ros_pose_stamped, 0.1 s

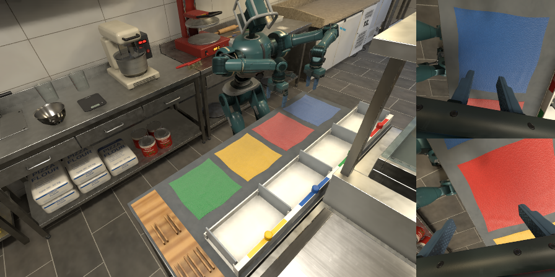R 426 -138 155, 0 -1 -100, 100 0 0, 110. L 431 136 151, 0 1 -100, 100 -1 0, 40. Base. Camera 1232 -976 876, -68 33 -65, 50 86 -9
right_pose: {position: {x: 0.4261, y: -0.1383, z: 0.1548}, orientation: {x: 0.707, y: 0.707, z: -0.003, w: 0.005}}
right_gripper: {position: 0.1100}
left_pose: {position: {x: 0.4307, y: 0.1363, z: 0.1510}, orientation: {x: -0.711, y: -0.704, z: -0.003, w: 0.003}}
left_gripper: {position: 0.0400}
base: {forward: 0.0000, left: 0.0000, turn_left: 0.000}

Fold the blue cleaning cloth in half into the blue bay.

right_pose: {position: {x: 0.4261, y: -0.1372, z: 0.1549}, orientation: {x: 0.707, y: 0.707, z: -0.003, w: 0.005}}
left_pose: {position: {x: 0.4308, y: 0.1372, z: 0.1509}, orientation: {x: -0.711, y: -0.704, z: 0.002, w: 0.000}}
base: {forward: 0.0021, left: 0.0044, turn_left: 0.011}
